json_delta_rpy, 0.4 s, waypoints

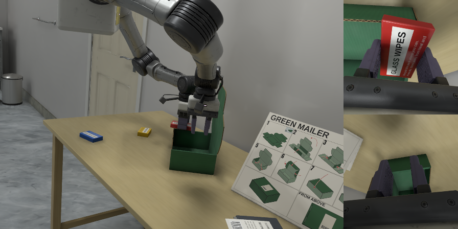R 385 -242 209, 0 0 -100, -99 13 0, 30. L 389 109 113, -1 0 -100, 26 96 0, 57. Base. Camera 159 -1278 542, 12 96 -27, 99 -9 11

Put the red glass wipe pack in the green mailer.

{"right": {"position": {"x": 0.3, "y": -0.2, "z": 0.0}}, "left": {"position": {"x": 42.5, "y": -62.6, "z": 0.8}, "rotation": {"roll": 0.1, "pitch": -0.6, "yaw": 7.8}, "grip": 0.58}, "base": {"forward": 0.0, "left": -0.1, "turn_left": 0.0}}
